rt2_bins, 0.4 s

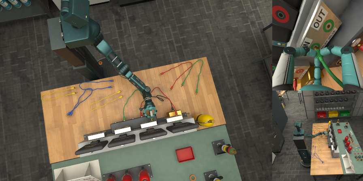R 373 -644 157, -2 -91 -41, 0 41 -91, 14, tips 0 -11 132, 15 9 134, -15 9 134. Base. Camera 253 -566 1482, 3 14 -99, 98 -21 0

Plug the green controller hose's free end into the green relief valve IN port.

0 128 123 128 128 128 128 255 128 126 130 129 129 131 127 129 130 128 128 128
